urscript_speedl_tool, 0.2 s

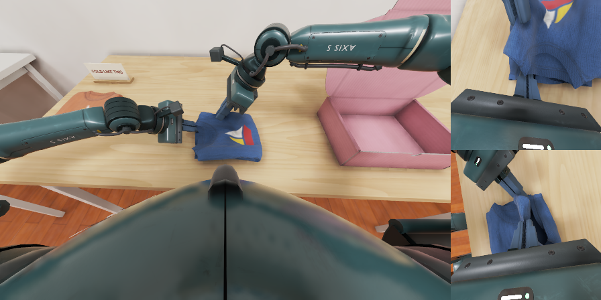R -14 300 338, -50 87 4, 2 -4 100, 4. L -93 359 341, 61 65 45, -1 57 -82, 2. Base. Head 0 55. Camera 1167, 0 82 57, 100 0 0

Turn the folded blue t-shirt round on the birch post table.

speedl(in_tool([0.001, -0.012, -0.013, 0.00, 0.00, 0.00]), a=5) # right
rq_move(252) # right
speedl(in_tool([0.006, 0.022, -0.015, 0.03, 0.00, 0.02]), a=5) # left
rq_move(255) # left
set_base([0.000, 0.000, 0.00])
set_head([0.00, 0.00])
